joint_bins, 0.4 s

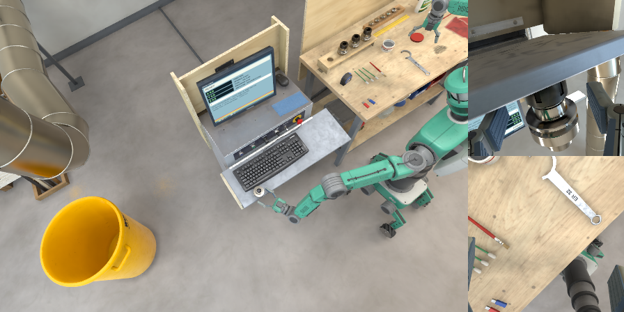R joints 166 5 -3 95 -4 -71 -113, 467 -332 320, 0 0 -100, -94 -35 0, 116. L joints 92 65 -10 63 138 -85 -152, 412 884 0, 92 35 17, -34 94 -7, 78. Torso joints 226. Base. Camera 5 1127 1545, 42 -15 -89, -59 -79 -14

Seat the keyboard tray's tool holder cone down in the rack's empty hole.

128 128 128 128 128 128 128 255 110 119 138 105 138 141 140 162 128 128 128 128
